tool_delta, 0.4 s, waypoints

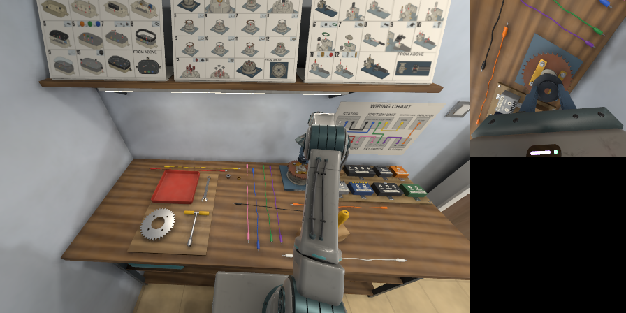R 372 598 670, 0 100 0, -51 0 86, 40. Base. Head 2 41. Camera 762, 0 66 75, 100 0 0

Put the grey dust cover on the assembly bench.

R566531482501500499460 B500500500
